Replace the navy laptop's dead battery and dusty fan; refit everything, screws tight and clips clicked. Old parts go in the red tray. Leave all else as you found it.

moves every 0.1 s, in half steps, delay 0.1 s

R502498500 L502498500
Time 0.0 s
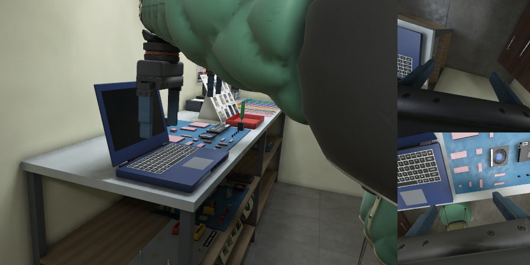C514 R516530532500600500530500595110e622495599 L483533389500600500470500405110e526496272

R502494500 L502494500
R502484498e490488498 L502484498e493488507
R502468498e490472498 L502468498e493472507
R502454498e490458498 L502454498e493458507
R504448499e490456496 L504448501e492454509
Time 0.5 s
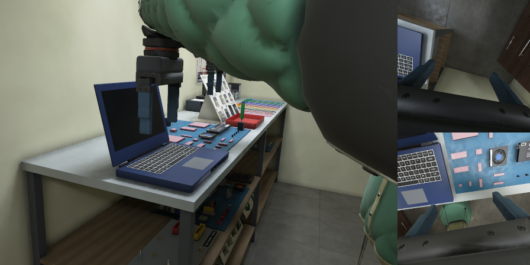C514 R516527532500600500530500595110e622492599 L483530389500600500470500405110e526493272

R502444500e489456496 L502444500e492456509
R502448500e489458496 L502446500e492458509
R502454500e488460498 L502454500e493458507
R502456498e488460498 L502456500e493458507
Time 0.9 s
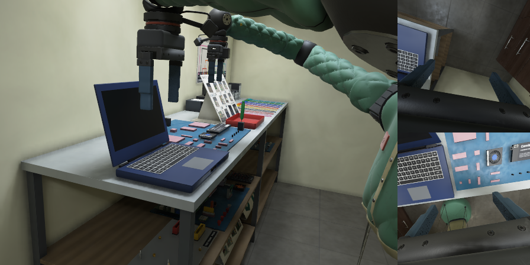C514 R516516533500600500530500595110e622482598 L483519389500600500470500405110e526484272

R502454498e488458498 L502454498e493458507
R502454498e490458498 L502454498e493458507
R502454500e490458498 L502454498e493458507
R502452500e490456498 L502452500e492454509
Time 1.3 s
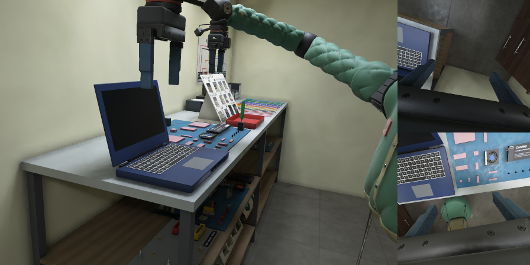C514 R516507532500600500530500595110e622473598 L483510389500600500470500405110e526475272

R502454500e488456498 L502452500e492456509
R502452498e488456498 L502452500e492456509
R502456498e488458498 L502456500e493458507
R504466499e490464498 L502468498e493462507
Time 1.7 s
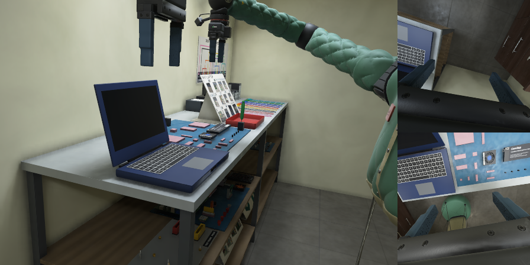C514 R516498533500600500530500595110e622464598 L483501389500600500470500405110e526465272

R504484501e490480498 L504482499e493478507
R502494500
L502498500
hold
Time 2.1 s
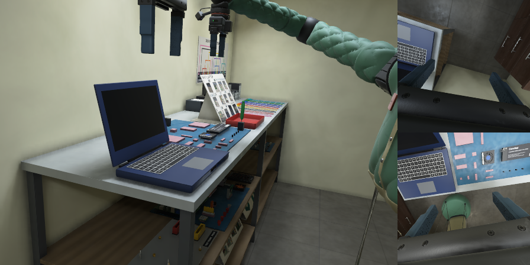C514 R516494533500600500530500595110e622459599 L484497389500600500470500405110e526460272

hold
hold
B498495499
B493484495
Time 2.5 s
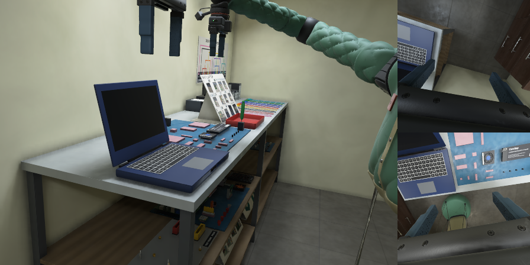C514 R516494533500600500530500595110e622459599 L483497389500600500470500405110e526460272

B488471492
B482459488
B479451486
B477447484
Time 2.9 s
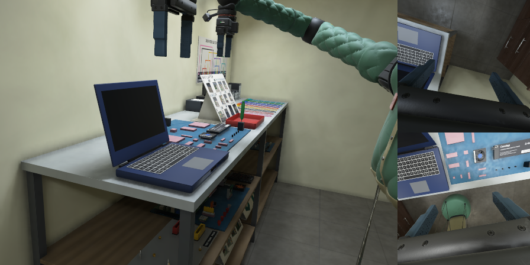C514 R526494544501600500532499595110e635459609 L490497401500600500468501405110e531460284

B477448485
B479452486
B484463489
B490475492
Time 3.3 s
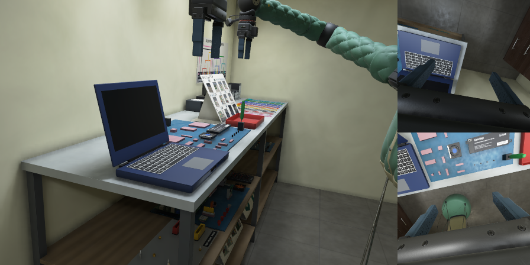C514 R548494568500600500536500593110e657459626 L506496427500600500464500407110e541460306

B495488496
hold
hold
hold
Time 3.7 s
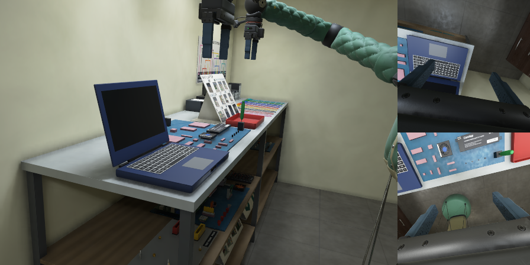C514 R554494574500600500537500593110e664458631 L510497434500600500463500407110e544461313

hold
hold
hold
hold
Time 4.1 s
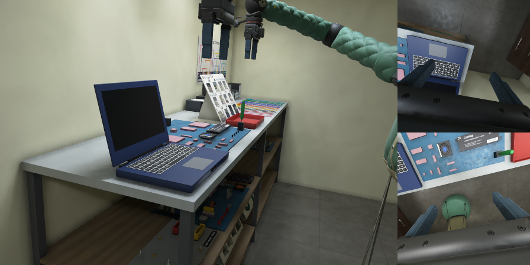C514 R554494574500600500537500593110e665459631 L510497434500600500463500407110e544460313

hold
hold
L504500501502498498486
L509512508509488493500
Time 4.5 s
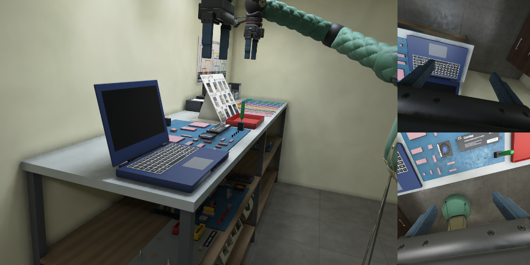C514 R554494574500600500537500593110e665459631 L510497433500600500463500407110e544460313

L514524515519474487473
L517534519526464480500
L516538523531456475486
L518538525533452471500e508542475
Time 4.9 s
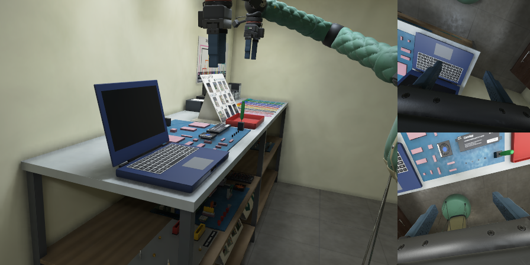C514 R554494574500600500537500593110e665459631 L512502436508599512479513403083e545465310

L519540530534446467486e511546471
L520542536535440461500e514548468
L517544540536436458487e516550466
L515548543539434452500e518554467
